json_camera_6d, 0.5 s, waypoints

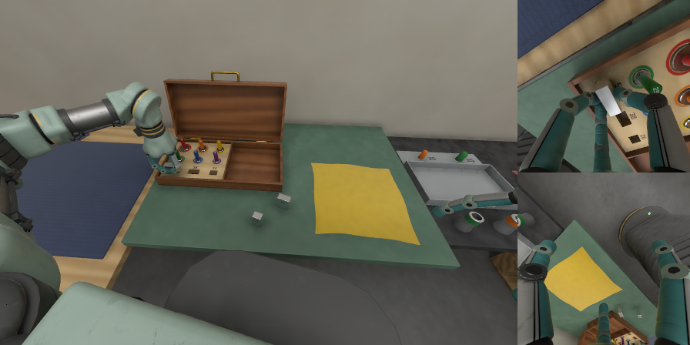R 401 116 337, 0 67 75, -96 19 -18, 142, tips 0 -82 147, 71 41 147, -71 41 147. L -292 -14 666, -2 66 75, 2 -75 66, 13, tips 0 25 147, 7 -7 147, -5 -8 142. Base. Head 15 48. Camera 1387, 0 -67 -75
{"right": {"position": [0.401, 0.116, 0.337], "rotation": [0.263, 0.721, -0.641, -0.965, 0.193, -0.178], "gripper": 0.142, "thumb": [0.000, -0.082, 0.147], "index": [0.071, 0.041, 0.147], "middle": [-0.071, 0.041, 0.147]}, "left": {"position": [-0.292, -0.014, 0.666], "rotation": [-1.000, -0.028, 0.002, 0.022, -0.751, 0.660], "gripper": 0.013, "thumb": [0.000, 0.025, 0.147], "index": [0.007, -0.007, 0.147], "middle": [-0.005, -0.008, 0.142]}, "base": [0.000, 0.000, 0.000], "head": [0.255, 0.839]}

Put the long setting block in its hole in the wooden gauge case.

{"right": {"position": [0.400, 0.116, 0.337], "rotation": [0.263, 0.721, -0.641, -0.965, 0.193, -0.179], "gripper": 0.142, "thumb": [0.000, -0.082, 0.147], "index": [0.071, 0.041, 0.147], "middle": [-0.071, 0.041, 0.147]}, "left": {"position": [-0.271, -0.046, 0.619], "rotation": [-0.999, -0.047, 0.020, 0.048, -0.750, 0.660], "gripper": 0.061, "thumb": [0.000, 0.040, 0.146], "index": [0.037, -0.021, 0.144], "middle": [-0.031, -0.018, 0.146]}, "base": [0.000, 0.000, 0.000], "head": [0.252, 0.839]}
